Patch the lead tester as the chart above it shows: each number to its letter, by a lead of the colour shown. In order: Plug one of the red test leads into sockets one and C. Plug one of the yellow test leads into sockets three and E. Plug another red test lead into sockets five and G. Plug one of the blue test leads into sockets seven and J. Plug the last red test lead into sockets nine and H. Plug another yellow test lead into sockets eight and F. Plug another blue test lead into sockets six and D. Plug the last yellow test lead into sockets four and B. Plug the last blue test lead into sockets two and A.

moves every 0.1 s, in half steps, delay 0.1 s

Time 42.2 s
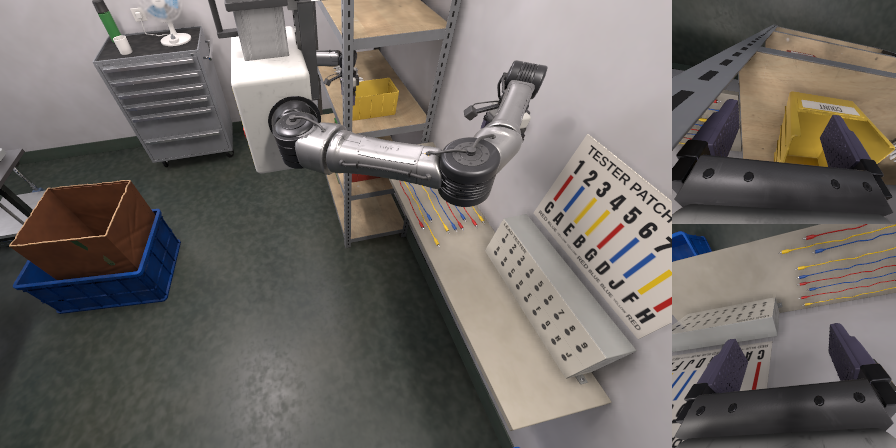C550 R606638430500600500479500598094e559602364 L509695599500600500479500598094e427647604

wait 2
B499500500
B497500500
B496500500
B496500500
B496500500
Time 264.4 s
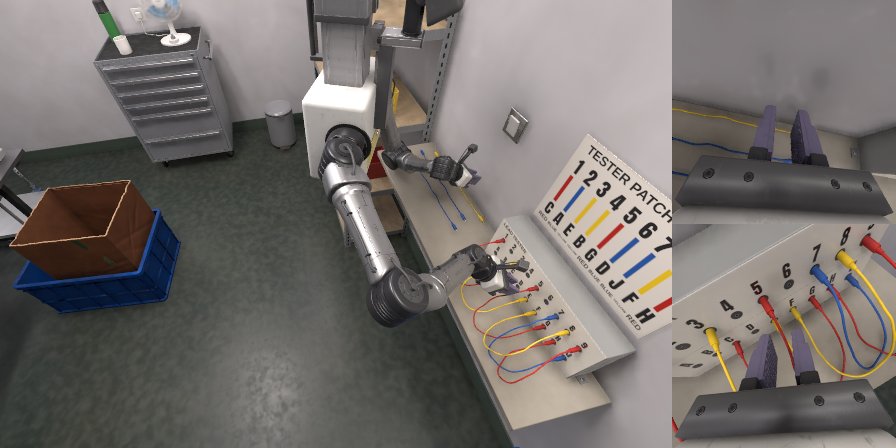C550 R623714364580556481478500403021e528654326 L628709476585547525528500404021e560725532

R469488578497524492500
R469488580497522492500
R469490584495518493500
R471490582495516493500
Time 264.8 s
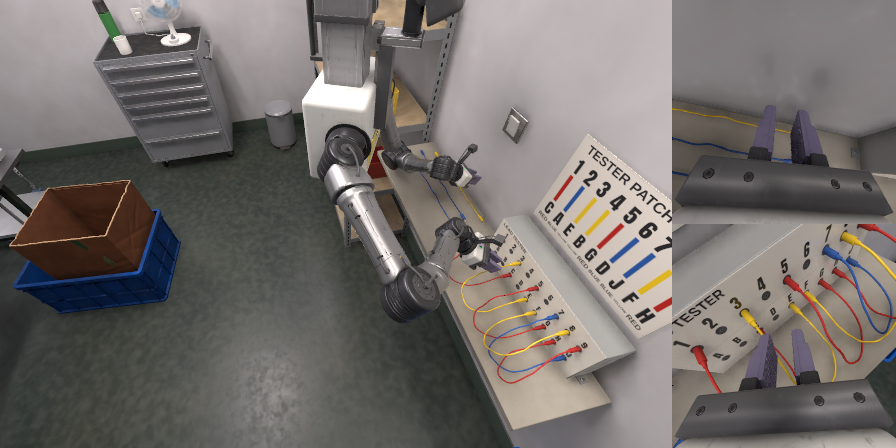C550 R616711382579551467461500408021e537662332 L628709476585547525528500404021e560725532

R477494565497512494500
R485496542
R492498517
hold
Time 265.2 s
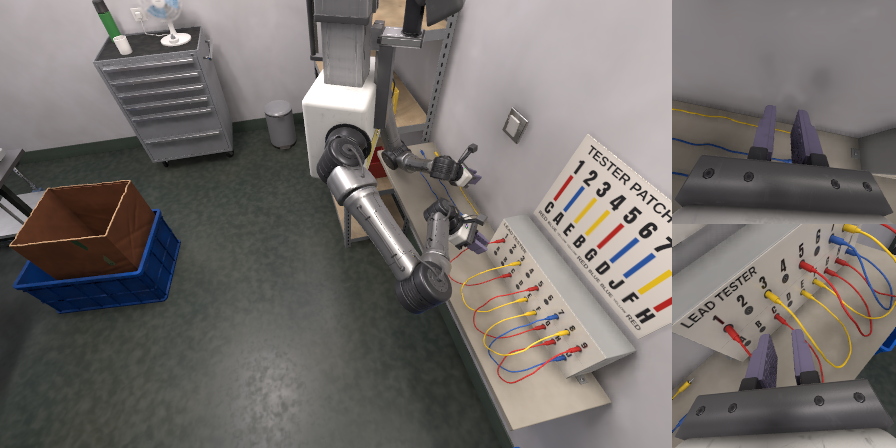C550 R611710396578547459454500411021e547670340 L628709477585547525528500404021e560725532

R500500500
hold
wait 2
B497498505
B489494516
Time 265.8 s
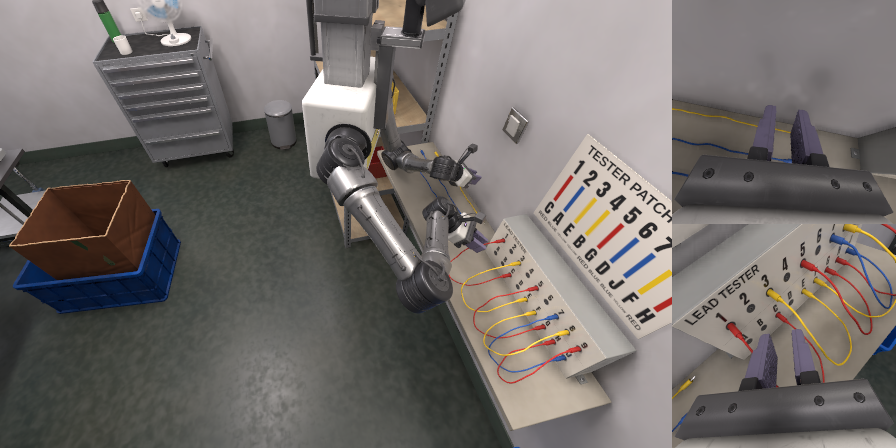C550 R611709396578547459454500411021e547670340 L628709477585547525528500404021e560725532

R498502500500502500500 B478488530
B467483544
R494502499 B458480556
B450479564
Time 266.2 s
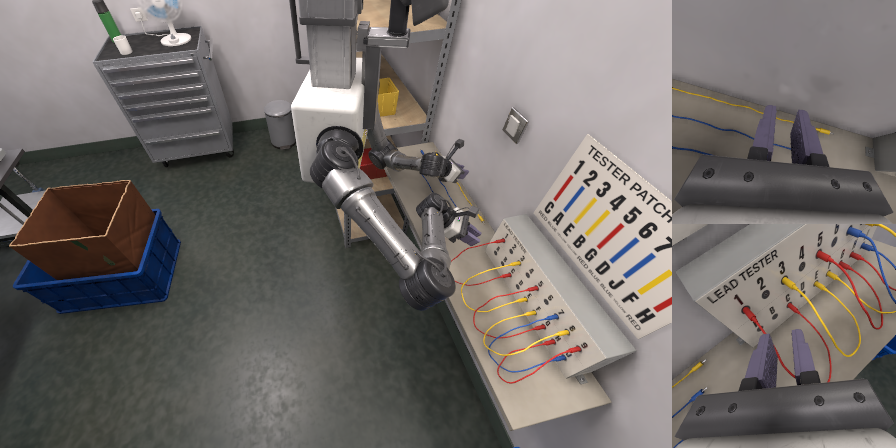C550 R607709405582547467462500407021e549670343 L615709487582547534538500408021e546725534

B445480569
B443482572
B444485570
B448489563
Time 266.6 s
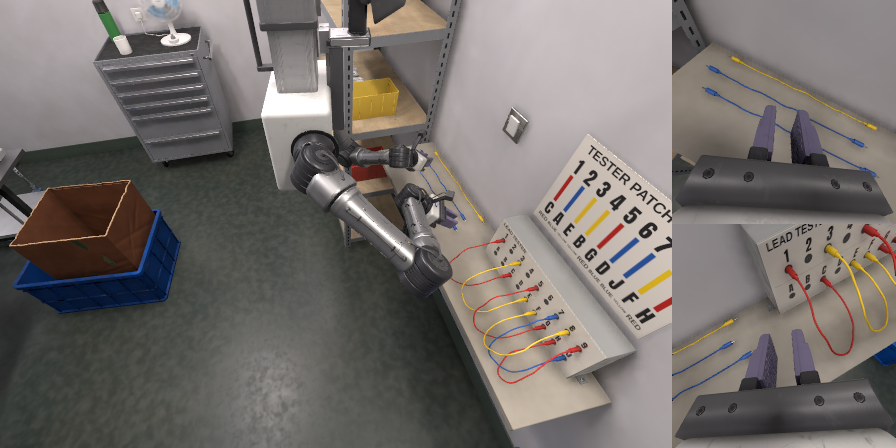C550 R592710425587547485483500401021e550670351 L583709507573547550557500418021e507725538

B455494555
B465497544
B476498531
B488500515
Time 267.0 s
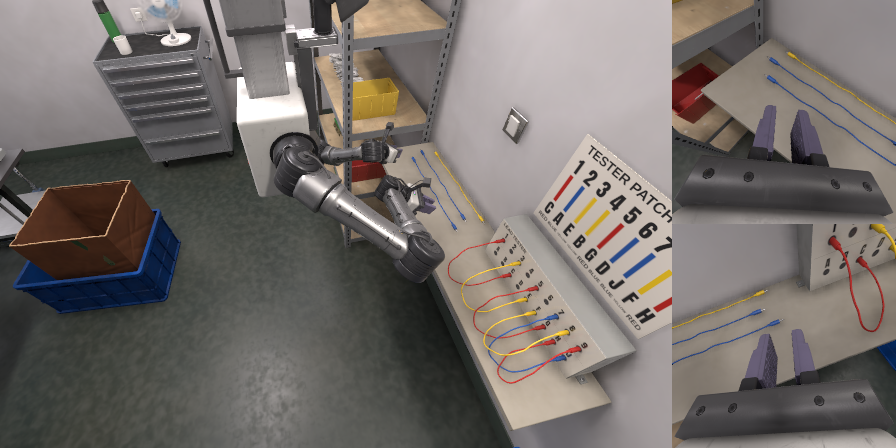C550 R578710441588547499498500400021e548670362 L556709520564547561569500427021e474725539

hold
hold
hold
hold
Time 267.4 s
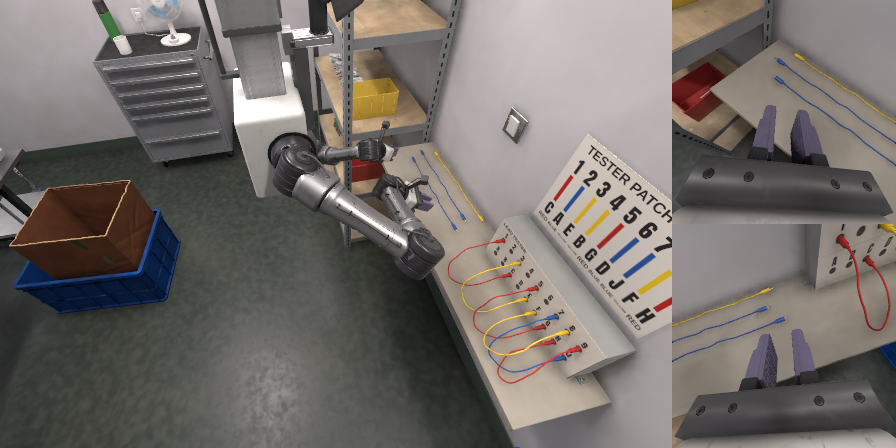C550 R578709443588547500500500400021e548670364 L555709521563547562570500429021e469725539

hold
hold
hold
hold
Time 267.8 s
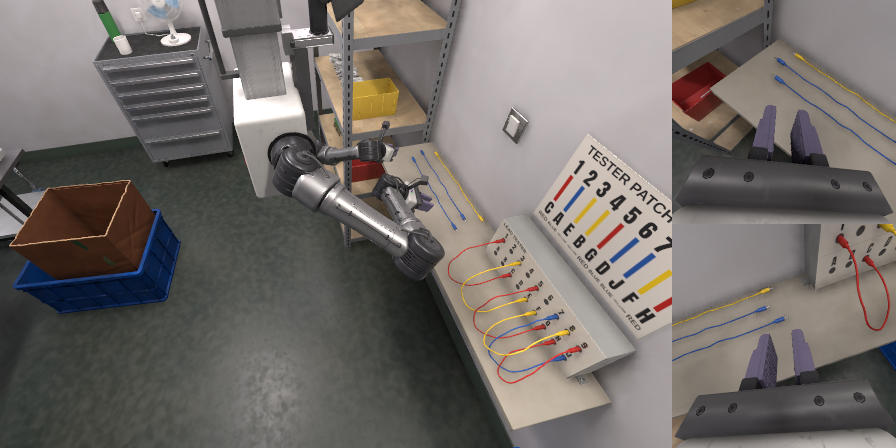C550 R578709443588547500500500400021e548670364 L555709521563547562570500429021e469725539

R515506504500504500503 L513506511500496500500
R533514510500512500500 L531514523500490500500
R556522512500524500500 L549522541500482500500
R568528510500534500500 L559528556500474500500
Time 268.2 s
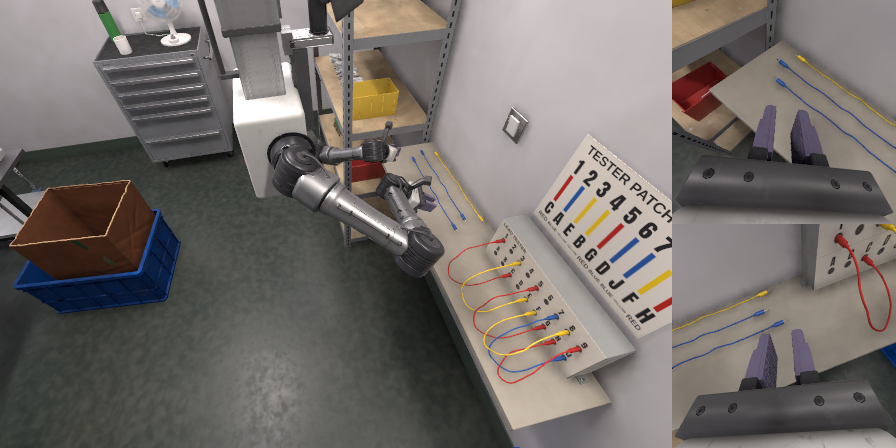C550 R583712444588547494493500400021e548671366 L559711525560547565574500432021e471724538

R569534506500542500500 L557532562500466500500
R564534499500548500500 L552534565500460500500
R556534496500552500500 L545534561500458500500
R548534496500554500500 L541534560500456500500
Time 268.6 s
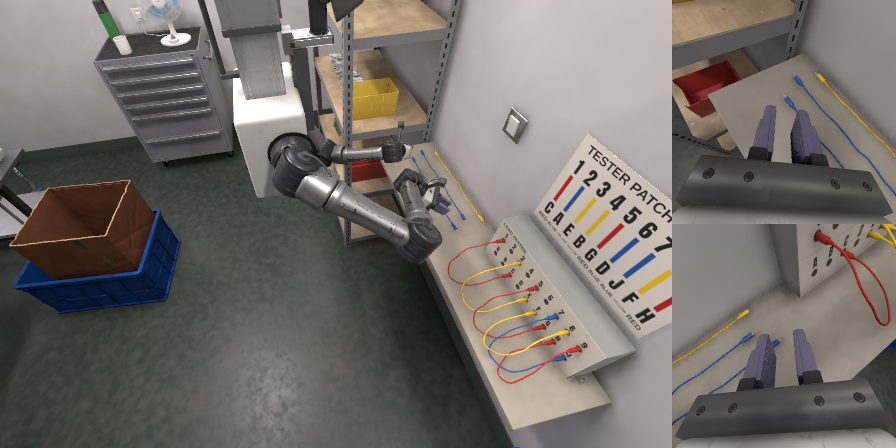C550 R597719444581547466461500408024e551677379 L571719538540547579589500455021e480722536

R542532501500554500500 L540534554500456500500
R537534506500552500500 L542534550500458500500
R534538514500548500500 L543538543500460498500
R533544520500542500500 L543544537498466498500
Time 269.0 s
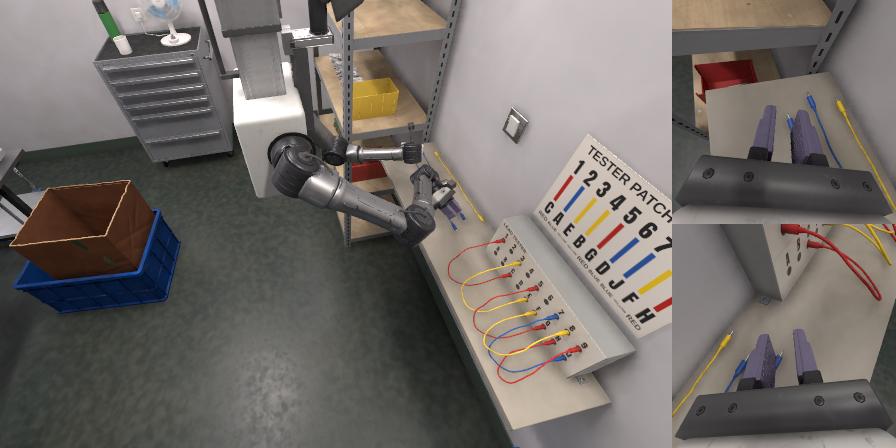C550 R607726445561547437428499430024e551683397 L580726550513547588599500486021e494716530

R525554521500534500500 L535554526498474500500
R514562517500524498500 L524558515500482500500
R505552507 L511550505500490500500
R500534502 L504534500
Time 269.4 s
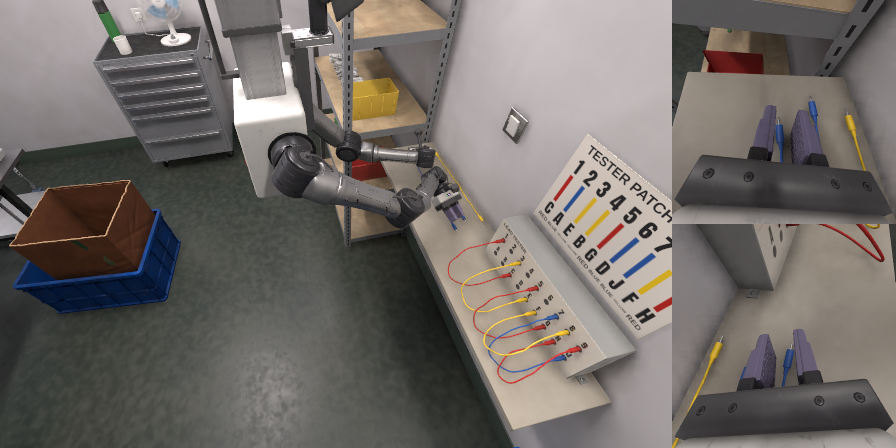C550 R611738449545547424414500448024e548687419 L587738555497547588600500504021e507706525

R500518500 L502518498
R502506502502500500500
hold
R500498500
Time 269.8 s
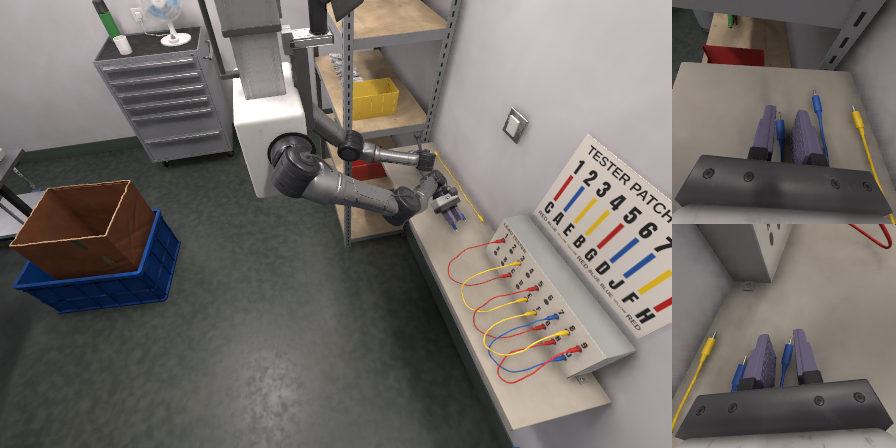C550 R611741449546547424414500448024e546689422 L587741555496547588600500504021e509705524

hold
hold
R504510502 L502510502
R508520501498500502500 L504520502
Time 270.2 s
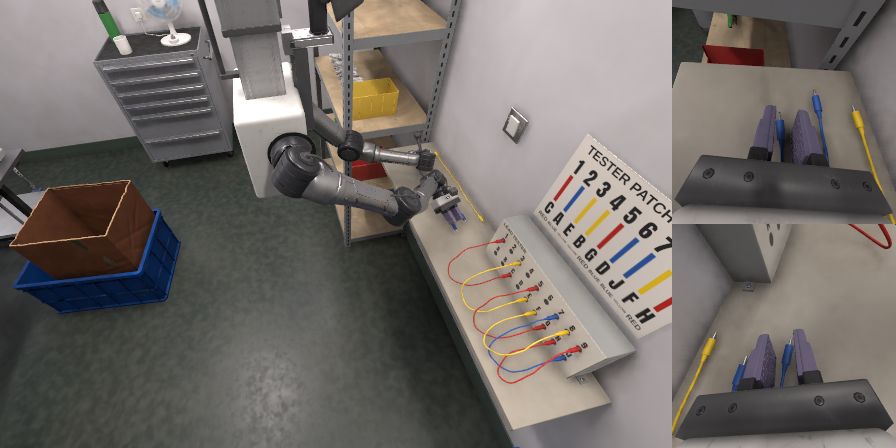C550 R612741449546547425414500448024e546689422 L587741555496547588600500504021e509705524

R504524502 L504522500
R500524502500500500500 L502522500
R500520500 L500518500
R498512500 L500514500
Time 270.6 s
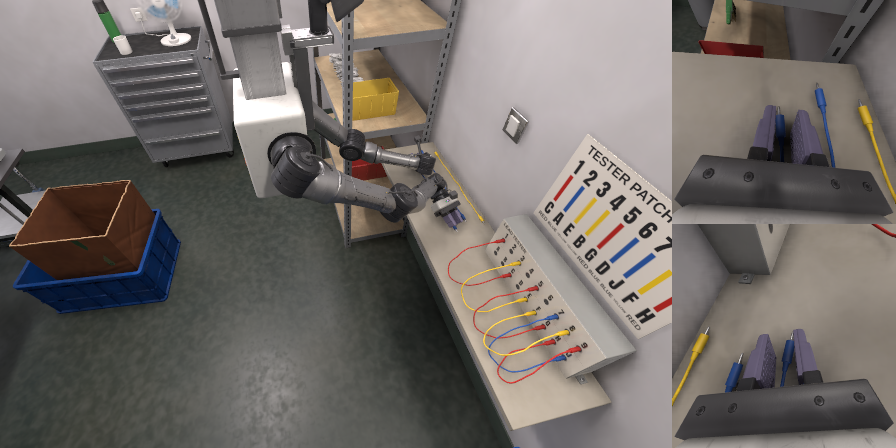C550 R612747449545547424414499449024e545689427 L588746555496547588600500504021e511703523

R500506500
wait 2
R498504502
L500504500498500500479
R498504504
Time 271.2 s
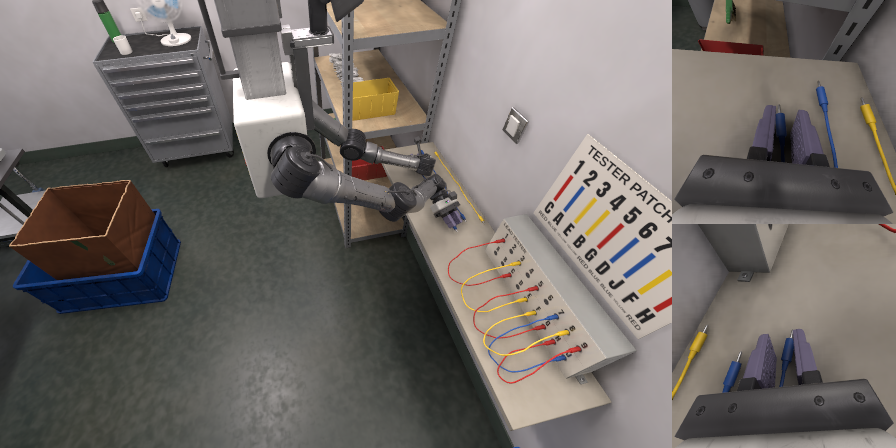C550 R612747449545546424414500449023e544690428 L588747555496547588600500504021e512702523

hold
hold
hold
hold
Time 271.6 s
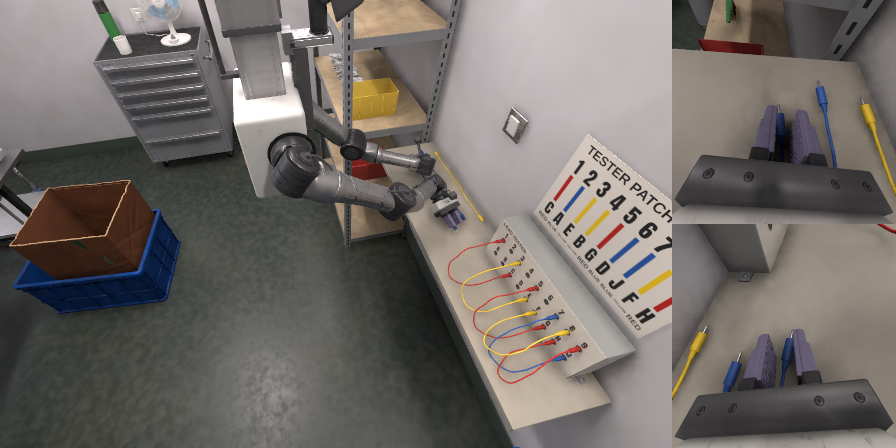C550 R612747449545546424414500449023e544690429 L588747555496547588600500504015e512702523

L496504500500500500500
hold
R498504502502498500477
hold
hold
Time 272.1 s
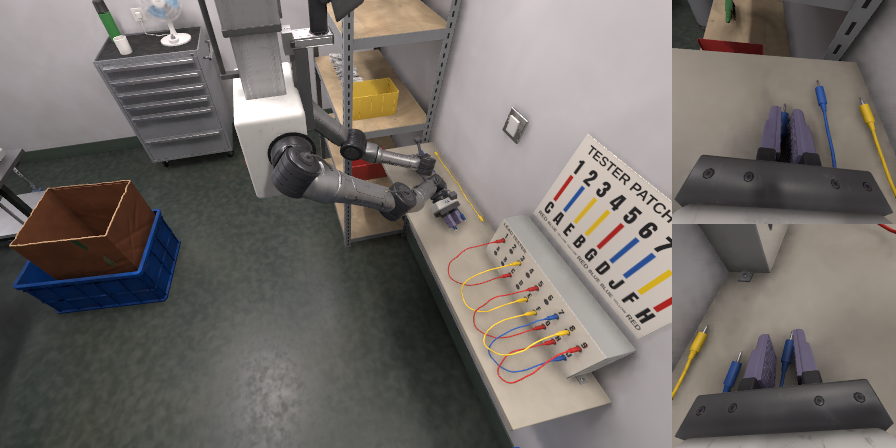C550 R612747449545546424414500449023e544690428 L588747555496547588600500504011e512702523

R498504502500500502500
hold
hold
R496502500 L496502500
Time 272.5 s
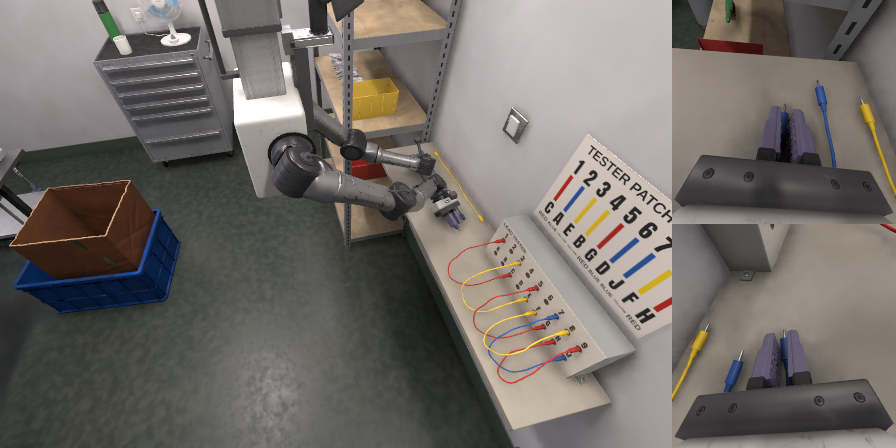C550 R613747450546546424414499448011e544690429 L588747555496547588600500504011e512702523

R494494499 L494494501
R492478499 L492480499
R498452500500492500500 L496454496500506500500
R502430502500480500500e532476428 L501432490500516500500
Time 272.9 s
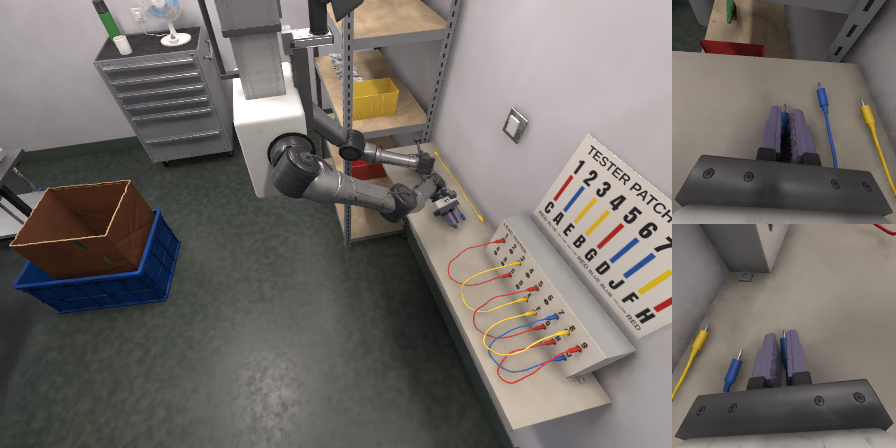C550 R611745450546547424415499448011e545690426 L587745555496547588600500504011e510704523

R504420500500468500500e536466411 L499424478500526500500
R502420498500458500500 L498422464502532500500
R497432494500452500500 L494432446502538500500
R493446493500448500500 L492442432502544500500
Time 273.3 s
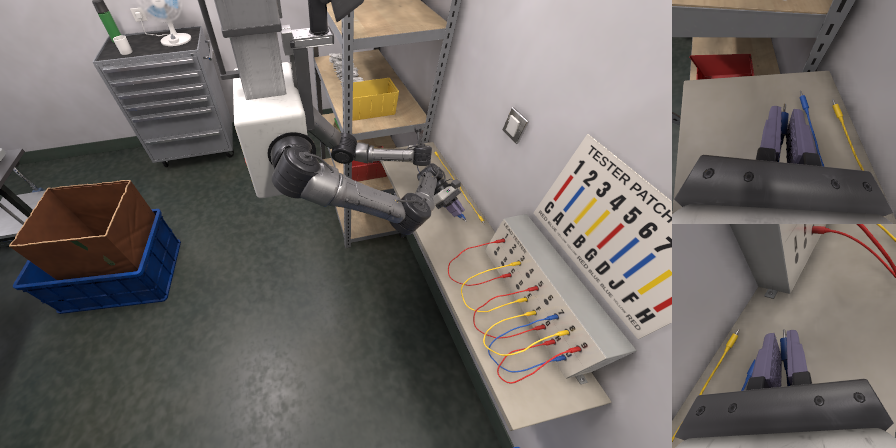C550 R612729450561547437428500430011e552683408 L587730550512548587599500487011e502711527

R485458492500448500500 L491454419502546500500
R479464494500448500500 L488462411500546500500
R471466495500448500500 L483464407500544500500
R463466494500448500500 L477464406500542500500
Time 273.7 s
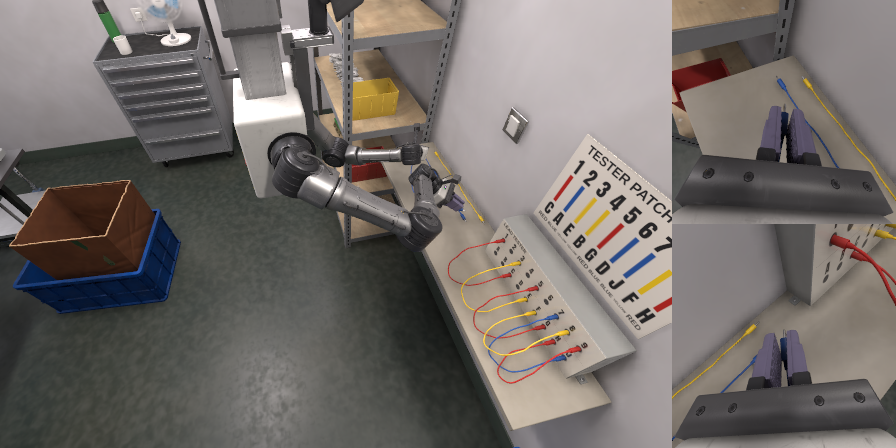C550 R609719449581547465460500408011e553677388 L585719534540547578589500455011e493716528

R454466487500454500500 L471466409500538500500
R452468481500462500500 L466470415500530500500
R462476484500474500500 L473478439500518500500
R474484487500486500500 L482486464500510500500
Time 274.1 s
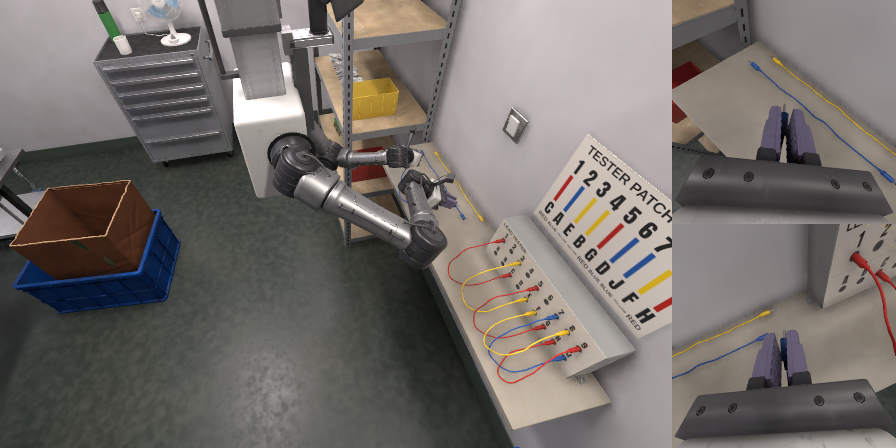C550 R599711446588547494494500400011e551670370 L578711514560547564573500432011e487720526

R489492495500494500500 L492492487
R498498498 L498498496
hold
hold
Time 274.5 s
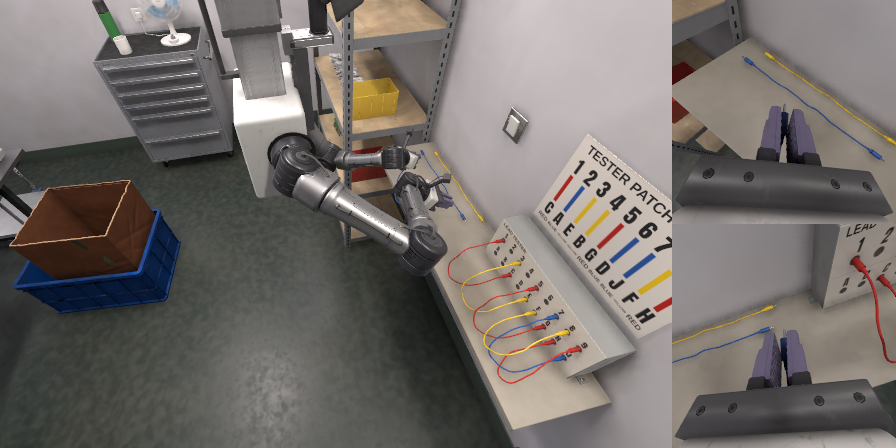C550 R596709444588547500500500400011e549668365 L576709509563547561570500428011e486720525

hold
B502500495
B506500486
B510500476
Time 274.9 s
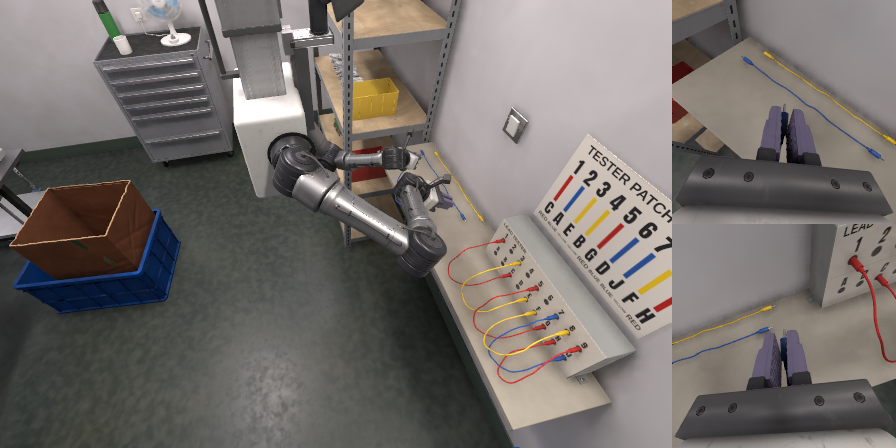C550 R596710443588548499499500400011e549668364 L577709508564547561569500428011e487720525

B514500466
B517501457
B521501449
B524502442
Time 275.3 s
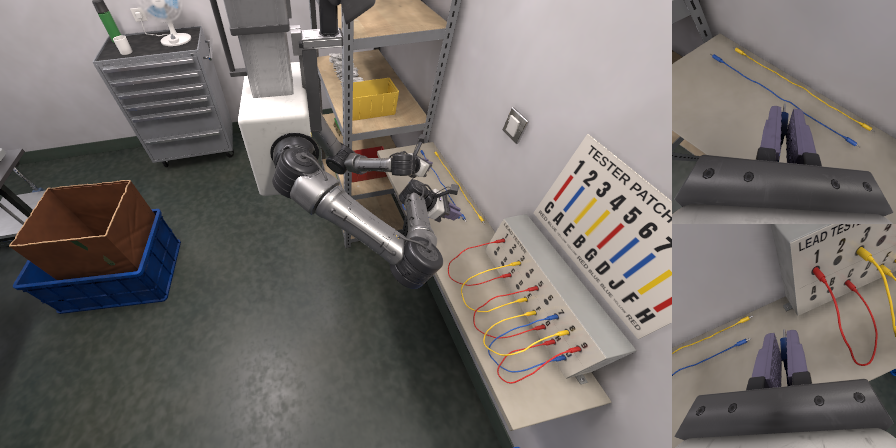C550 R599709428587547489488500401011e545668356 L588709494570547553561500421011e499720522

L502500498500502500500 B527504435
B529506429
B531508425
B532509423
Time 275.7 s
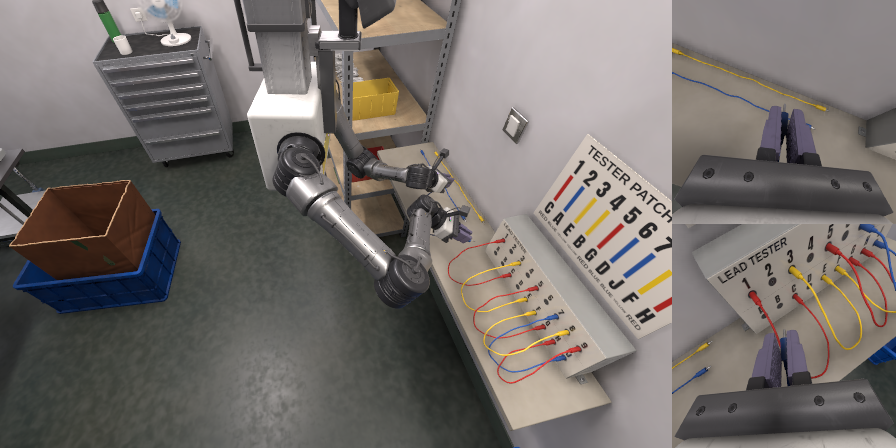C550 R602709402583547472468500405011e534668343 L604709470580547538543500410011e521720515

B533512421
B532514421
L500500504 B530516421
B528517423
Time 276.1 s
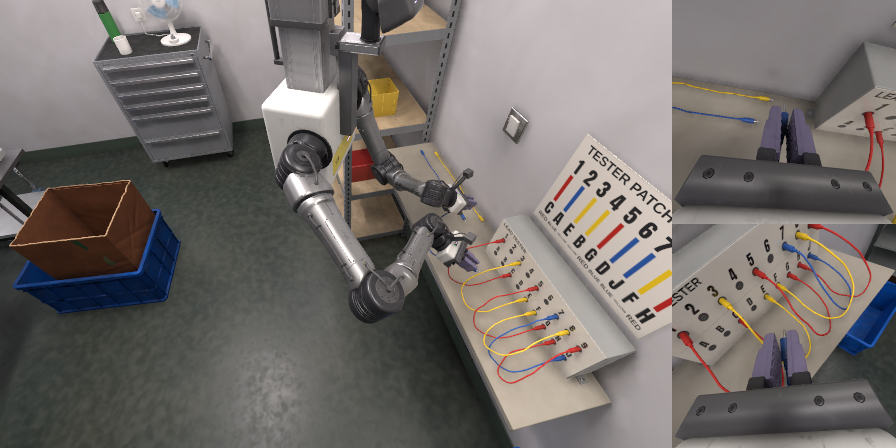C550 R598709375574547453446500416011e518668333 L616709440586547517520500402011e546720503

B526517427
B523518431
B520518436
B517516443
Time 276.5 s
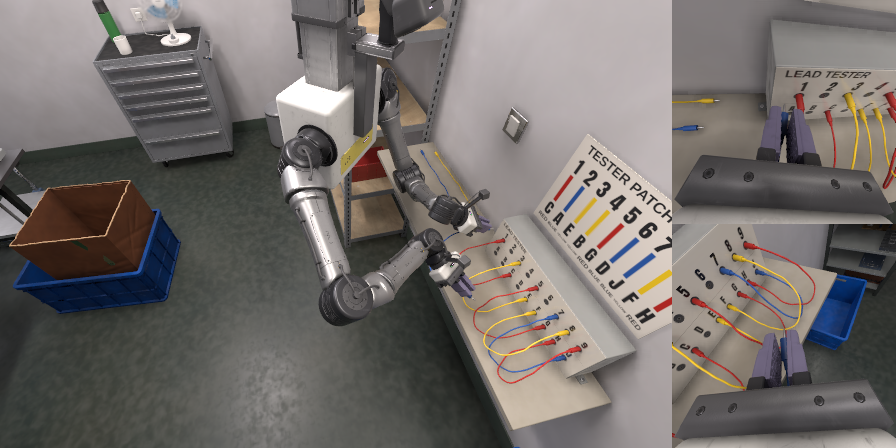C550 R588709354562547438429500429011e500668331 L620709414588547498498500400011e566720490

B514514451
B511512460
B508510468
B505507478
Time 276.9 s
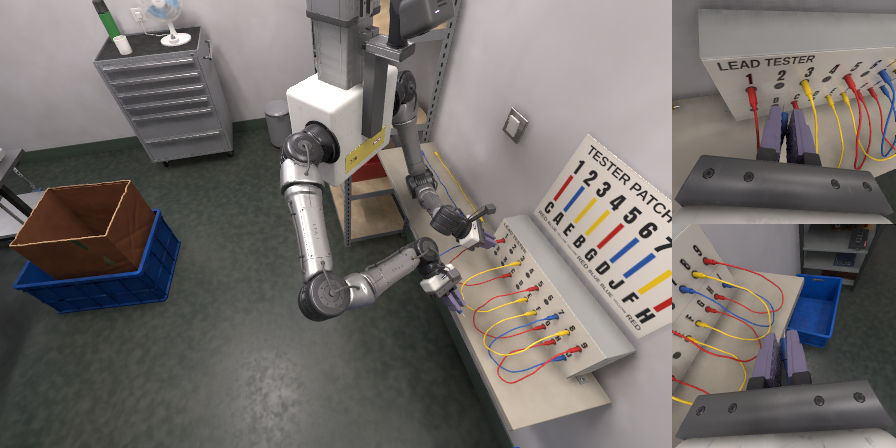C550 R579709344553547429420500440011e488668334 L619709398587547485484500401011e578720481

B502503488
hold
hold
hold
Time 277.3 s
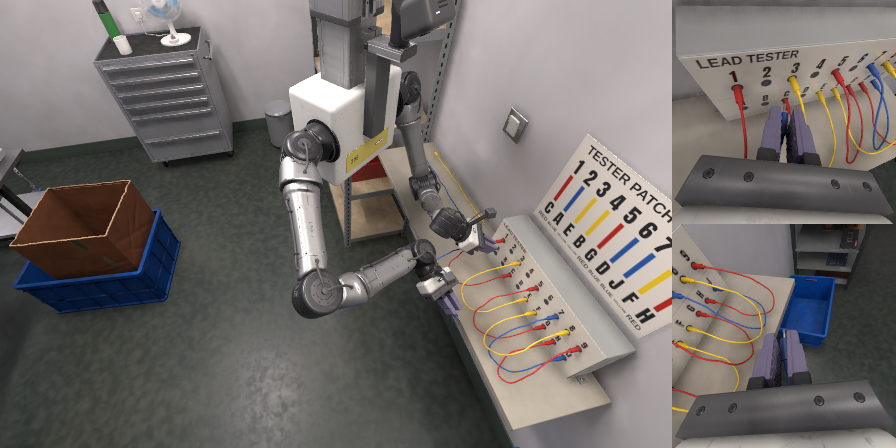C550 R576709342550547428418500443011e484668335 L618709395586547483480500402011e580720478

hold
hold
hold
R510494485500494500500 L508500485500496500500
R527488469500486500500 L519502470500490500500
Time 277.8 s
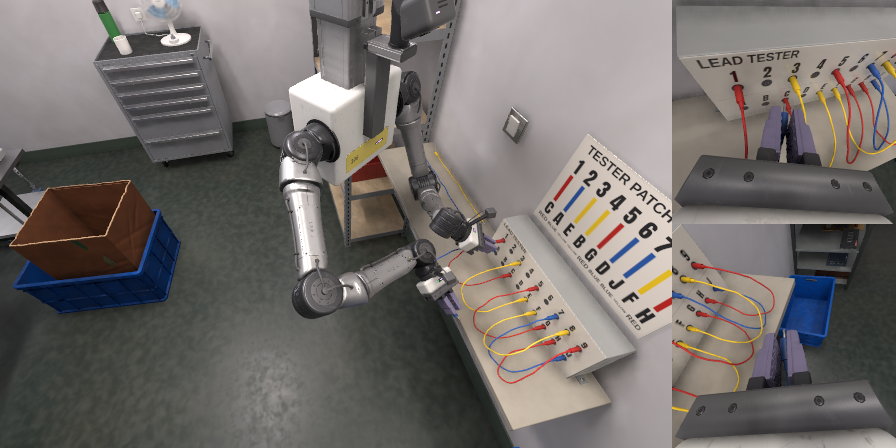C550 R576709342550547428418500443011e484668335 L618709395586547483480500402011e580720478

R551478452500470500500 L529502452500480500500
R570474446500456500500 L538504445500470500500
R589478453500444500500 L540504443500462500500
R601484470500438500500 L536506446500460500500
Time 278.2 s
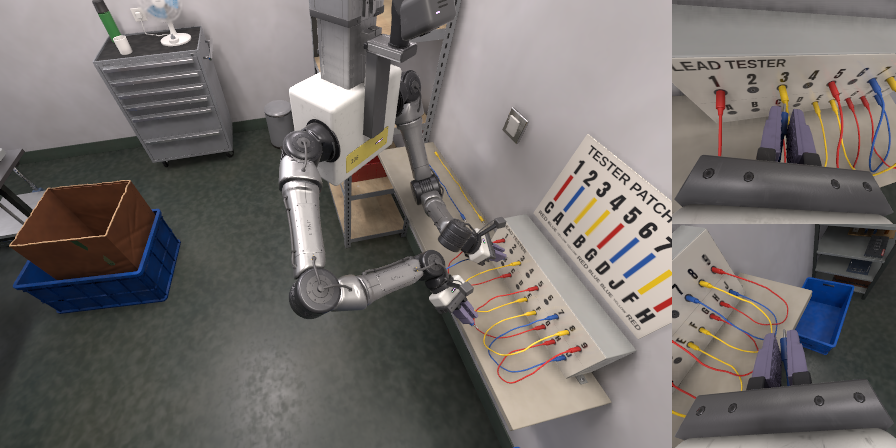C550 R586706333564548440431500427011e483662333 L624710387588547496495500400011e580715466

R608492492500434498500 L532520448500466500500
R610502508502432498500 L527540455500472500500
R609512522502434500500 L519566474500484500500
R608516526500438500500 L515586490
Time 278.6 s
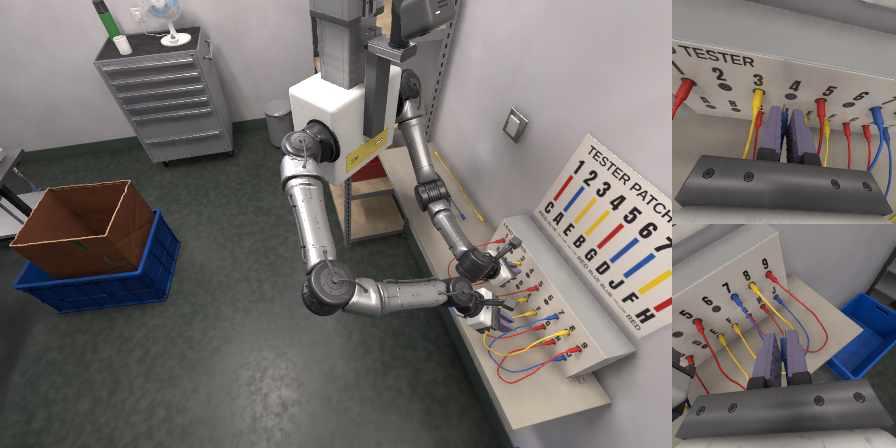C550 R609704330585547476473500404011e494655333 L631715375586547519522500402011e578701447

R597516521500446500500 L512586503
R584514508500456500500 L508572503
R558508499498470500500 L504550500
R534504498498484500500 L502530500
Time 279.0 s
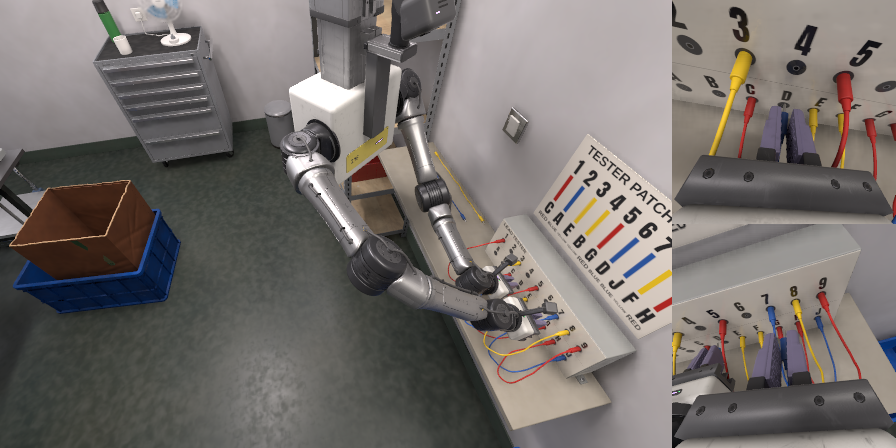C550 R630708334587547513514501401011e520646343 L634732374586546521524501403011e577699443

R514506498500494500500
R504504502 L498504502
L500502500
hold
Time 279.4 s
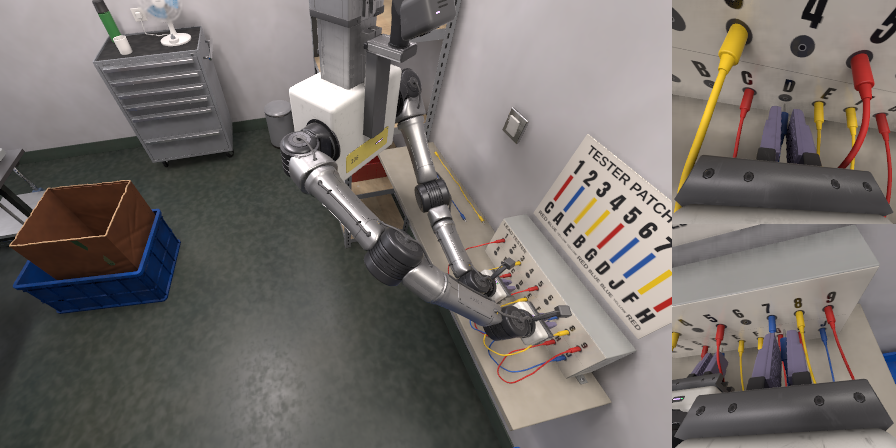C550 R635709333586547519521500402011e527647347 L634736374586547521523500403011e577698443

hold
hold
L506500503
L513500505498500500500
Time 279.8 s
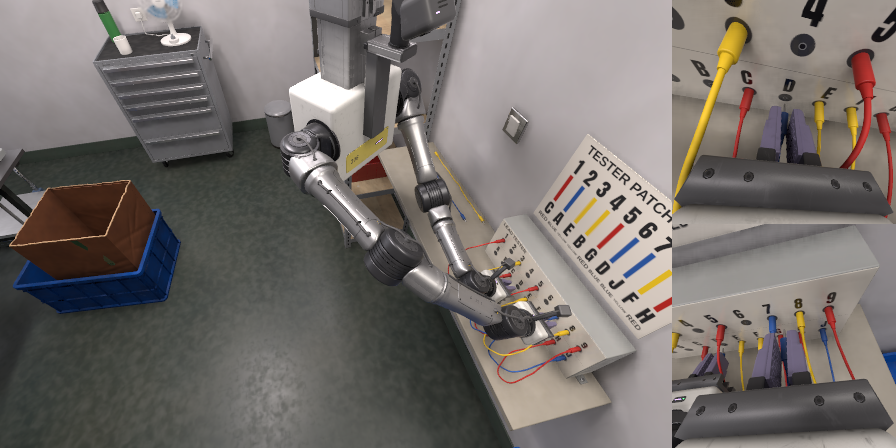C550 R635709333586547519521500402011e527647347 L634736374586547521523500403011e577698443

L517500504
L516500502
L519498504
L523498505
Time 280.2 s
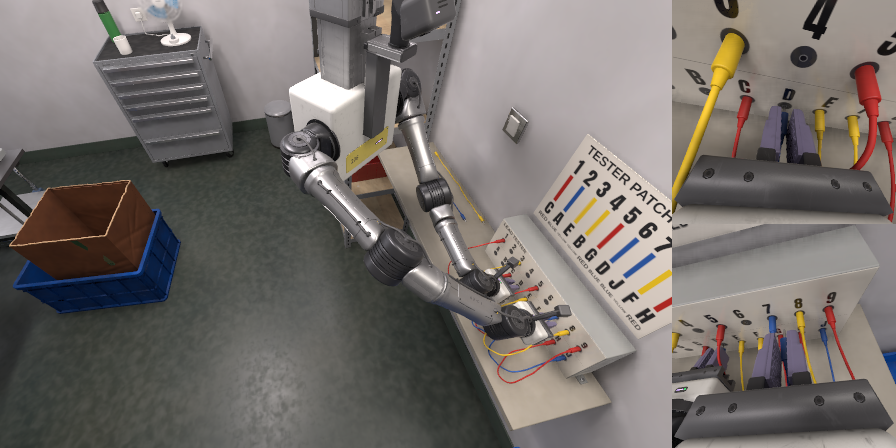C550 R635709333586547519521500402011e527647347 L637736375586547521524500403011e579698443

L529496509
R504498500 L531496508
L529496509
hold
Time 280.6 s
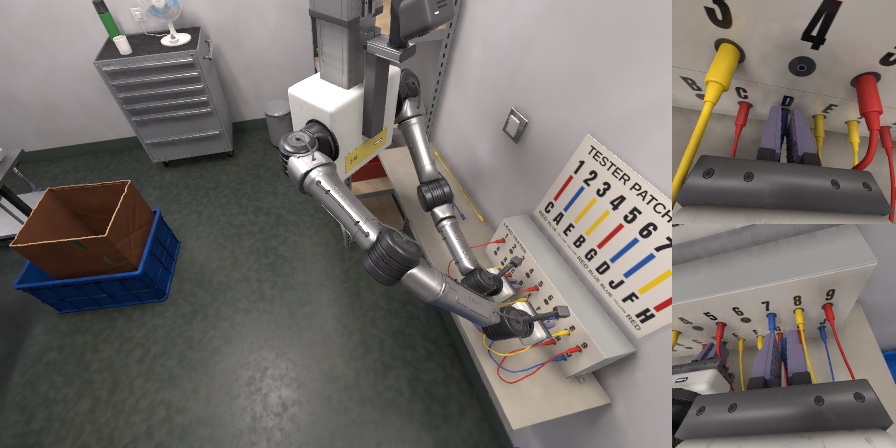C550 R634709333586547519521500402011e527647347 L640736375585549520523500403011e580698444

L515496504
L508498503
L506498503
hold
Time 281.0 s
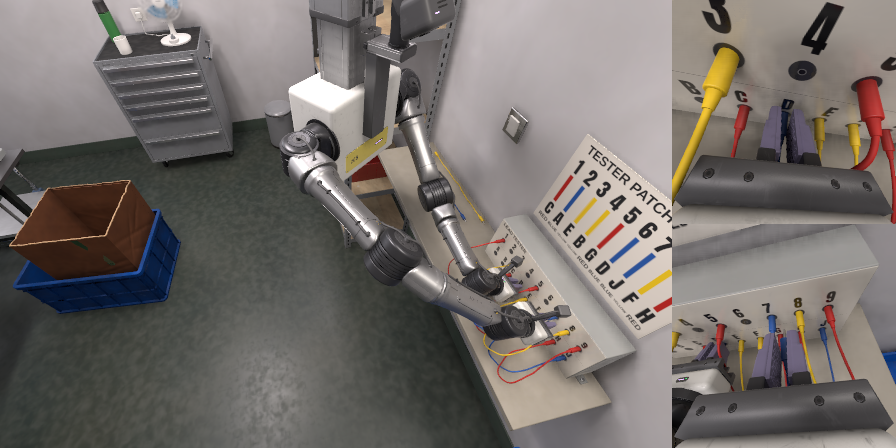C550 R635709333586547519521500402011e527647347 L640736375585548520523499403011e581698444

hold
L502500502500500500500
hold
hold
hold
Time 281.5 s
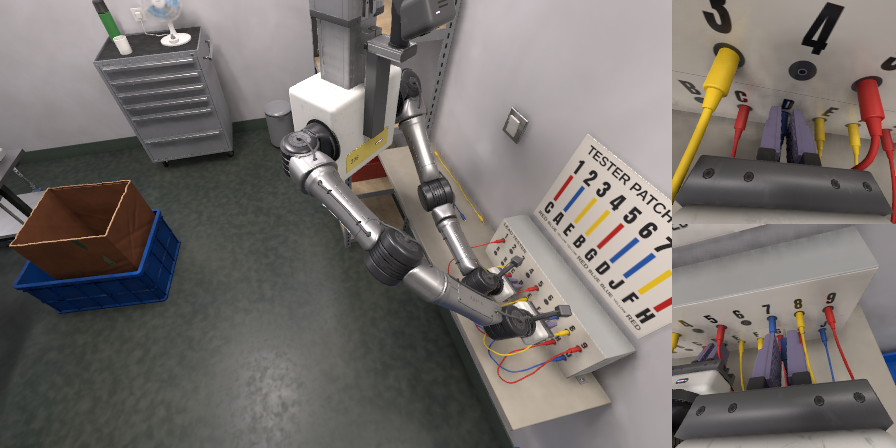C550 R635709333586547519521500402011e527647347 L640736375586548520523499403011e580698444

L500500500
hold
hold
hold
L500500500500500500510
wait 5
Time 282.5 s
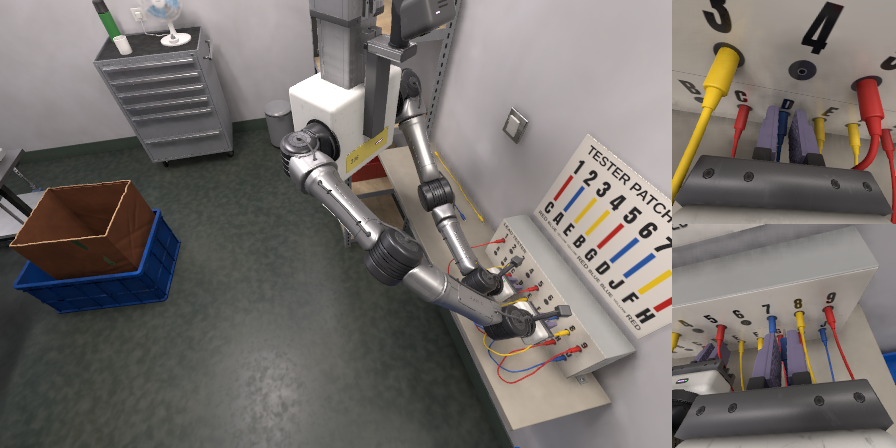C550 R635709333586547519521500402011e527647347 L640736375586548520523499403020e580698444

hold
L496492500500498500500
L490482499502498498500
L477460497
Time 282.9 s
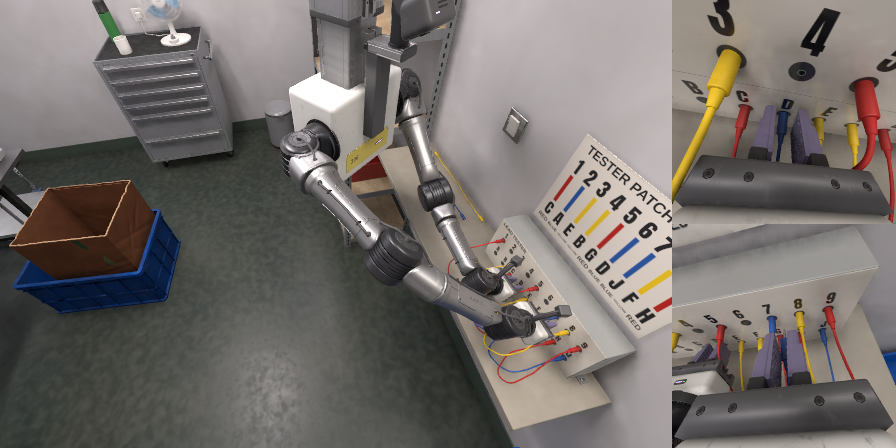C550 R635709333586547519521500402011e527647347 L639735375586548520523499403021e580698444

L467434494
L467414496
L476402499500502500500
L483416524500508500500
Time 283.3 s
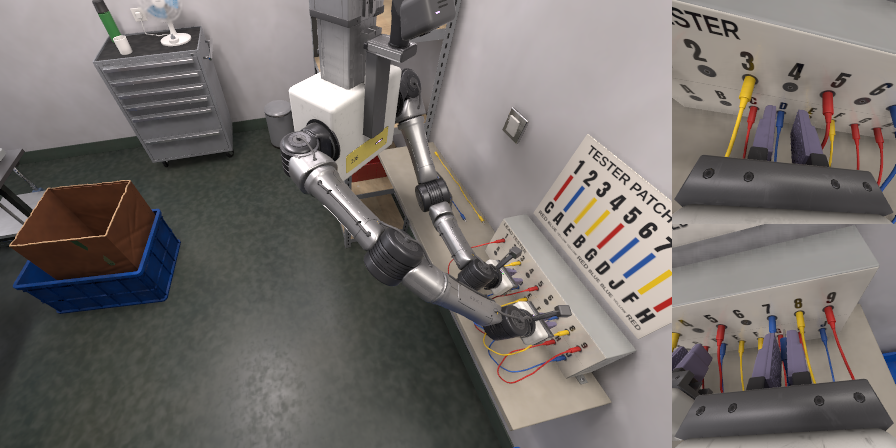C550 R635709333586547519521500402011e527647347 L633720374586547520523500403021e579700445

L485448560500512500500
R499502510 L488478584502516498500
R498504520 L490494590502520498500
R500504534 L490500588500522498500
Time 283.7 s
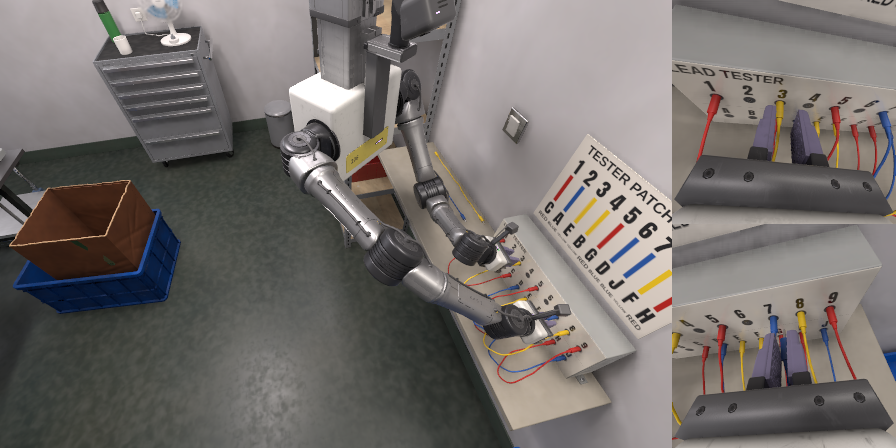C550 R635709335586547519521500402011e527647347 L629709387588547511512500401021e580709457

R500506548500498500500 L488502586500522500500
R501512558 L486502586502522500500
R505518560 L486502588502522500500
R512524551 L484502590500522498500
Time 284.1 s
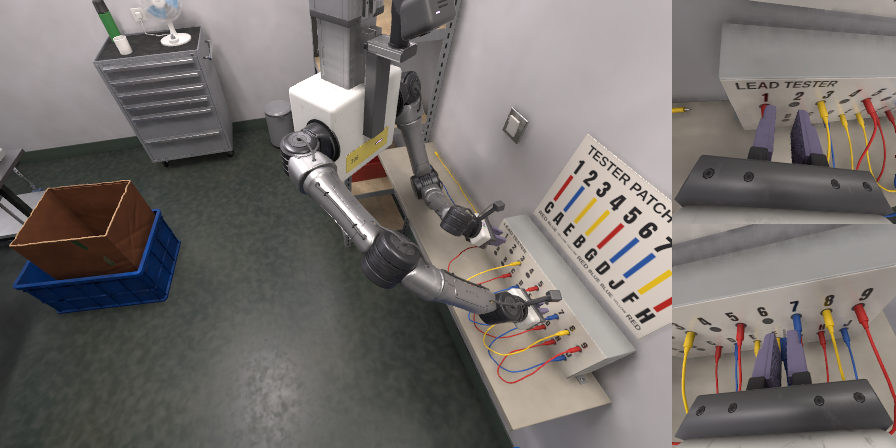C550 R635711345586547519522500402011e525648346 L626709406588547496495500400021e582720480

R520530534 L484500590500520498500
R520526518 L487502580500514500500
R515518506 L491500559500508500500
R508510499 L496500533
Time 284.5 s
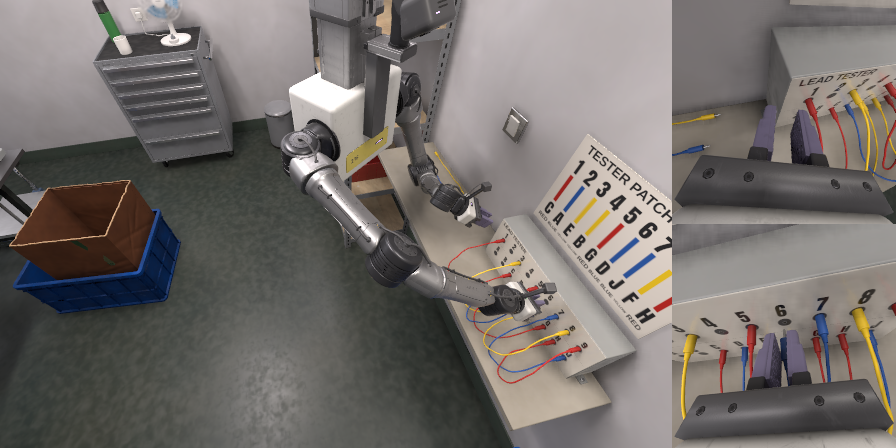C550 R639716352586547520522500403011e528653349 L623709425587547484482499402021e584724503

hold
hold
L500500500
hold
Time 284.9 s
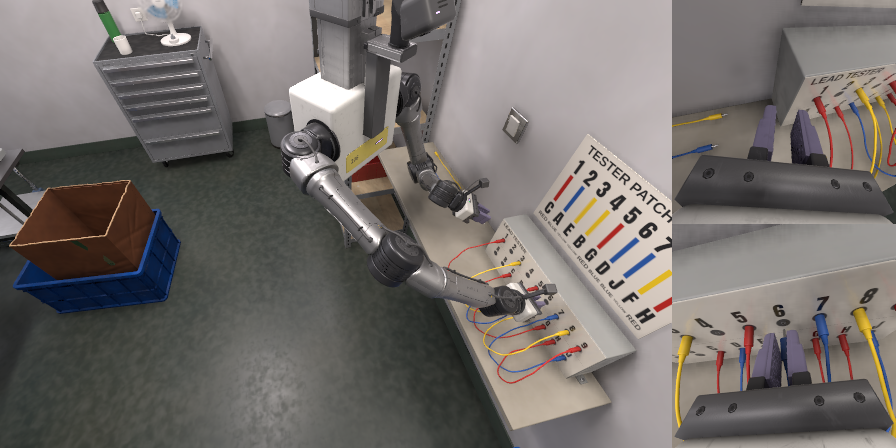C550 R640717352586547519522500402011e529655351 L623709427587547483482499402021e584724508

hold
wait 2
R508500503
R515500504500502498500
R517500504 L500500502
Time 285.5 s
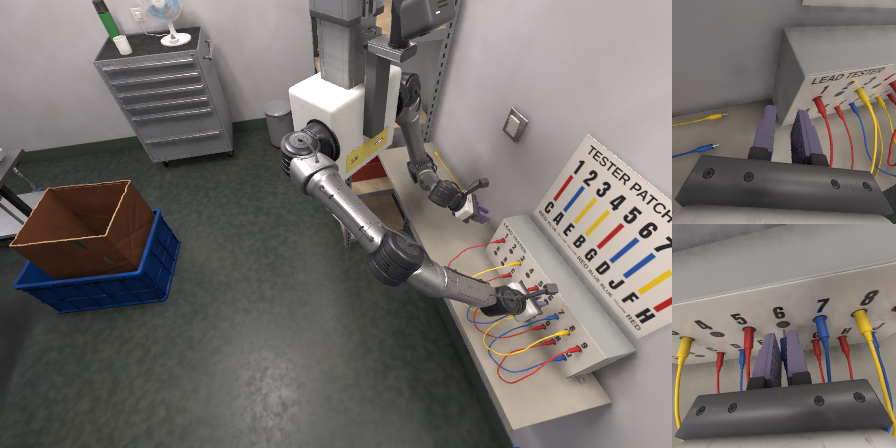C550 R641717352586547519522500402011e530655351 L623709427587547483482499402021e584724508

R516500502
R519498504
R521496508
R525494511
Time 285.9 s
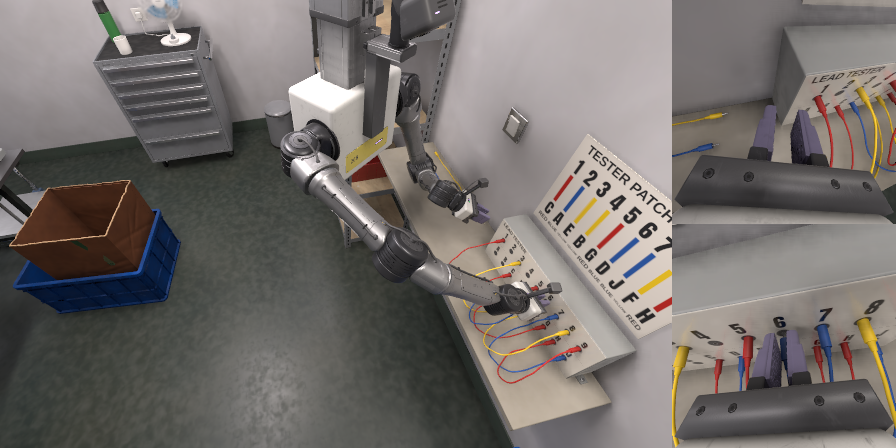C550 R644717353586547519521500402011e533656354 L622710427587547483482499402021e584724508

R526492513
R526492513
R519494512
R511496509
